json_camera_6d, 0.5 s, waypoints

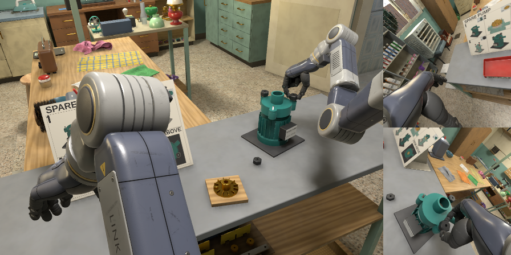R 361 -115 1066, 5 84 53, -87 -22 44, 11, tips 14 29 124, 15 65 125, 7 45 63, -10 42 57, -22 42 51. L -148 129 443, 5 85 53, 89 20 -40, 96, tips 15 12 123, 21 -106 124, 4 -106 125, -13 -107 122, -28 -104 102. Base. Camera 667, -4 -85 -53
{"right": {"position": [0.361, -0.115, 1.066], "rotation": [-0.492, 0.487, -0.722, -0.869, -0.225, 0.440], "gripper": 0.011, "thumb": [0.014, 0.029, 0.124], "index": [0.015, 0.065, 0.125], "middle": [0.007, 0.045, 0.063], "ring": [-0.010, 0.042, 0.057], "little": [-0.022, 0.042, 0.051]}, "left": {"position": [-0.148, 0.129, 0.443], "rotation": [0.446, -0.492, 0.747, 0.894, 0.202, -0.401], "gripper": 0.096, "thumb": [0.015, 0.012, 0.123], "index": [0.021, -0.106, 0.124], "middle": [0.004, -0.106, 0.125], "ring": [-0.013, -0.107, 0.122], "little": [-0.028, -0.104, 0.102]}, "base": [0.000, 0.000, 0.000]}

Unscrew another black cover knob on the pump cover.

{"right": {"position": [0.360, -0.114, 1.067], "rotation": [0.119, 0.524, -0.843, -0.992, 0.103, -0.076], "gripper": 0.010, "thumb": [0.014, 0.028, 0.124], "index": [0.015, 0.065, 0.125], "middle": [0.007, 0.044, 0.064], "ring": [-0.010, 0.041, 0.058], "little": [-0.022, 0.042, 0.052]}, "left": {"position": [-0.148, 0.129, 0.443], "rotation": [0.449, -0.491, 0.747, 0.893, 0.203, -0.403], "gripper": 0.096, "thumb": [0.015, 0.012, 0.123], "index": [0.021, -0.106, 0.124], "middle": [0.004, -0.106, 0.125], "ring": [-0.013, -0.107, 0.122], "little": [-0.028, -0.104, 0.102]}, "base": [0.000, 0.000, 0.000]}
